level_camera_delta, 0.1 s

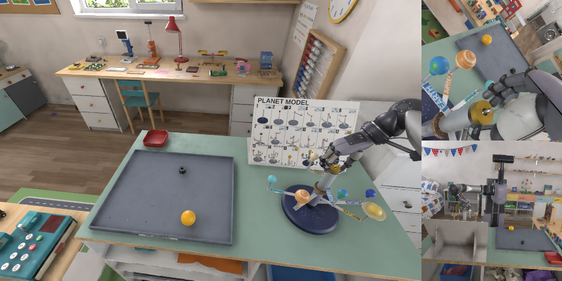R 357 411 354, 0 100 0, -100 0 2, 34, tips 12 16 104, 20 63 106, 5 62 105, -8 34 55. Base. Head -8 41. Camera 1441, 0 66 76, 100 0 0

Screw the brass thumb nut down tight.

R500500500500501499499t500502500i500497500m500498500r500500500 B500500500
